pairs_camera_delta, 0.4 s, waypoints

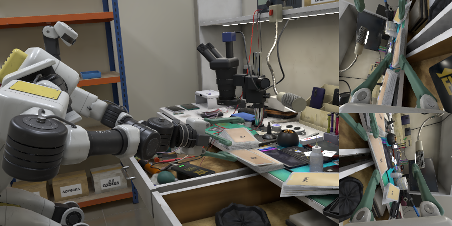R 192 77 1045, 89 8 44, 16 -98 -14, 101. L 193 120 1190, 88 17 -44, -12 98 13, 19. Camera 409, -8 -97 -21

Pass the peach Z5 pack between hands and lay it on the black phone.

R: position x=+0 y=+0 z=+0 | L: position x=+0 y=+0 z=+0 rotation rx=+0.1 ry=+0.4 rz=+0.1 grip=-19
